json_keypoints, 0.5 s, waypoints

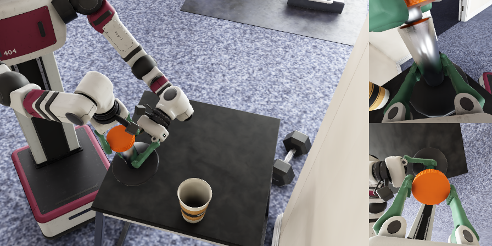R 519 114 969, 0 20 -98, 13 -97 -20, 72. L 522 133 872, 34 -87 -36, -94 -34 -7, 39. Camera 1188 -102 1857, -55 34 -77, 50 87 2
{"right": {"points": [519.8, 89.4, 1086.1, 513.3, 158.8, 978.0, 525.2, 69.0, 959.2]}, "left": {"points": [481.4, 237.7, 915.7, 494.3, 123.5, 870.3, 549.4, 143.2, 874.4]}}

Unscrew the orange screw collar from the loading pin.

{"right": {"points": [519.0, 91.4, 1079.9, 510.9, 171.9, 974.1, 525.8, 59.7, 950.7]}, "left": {"points": [479.9, 237.8, 918.7, 511.0, 130.1, 874.6, 529.8, 136.8, 876.1]}}
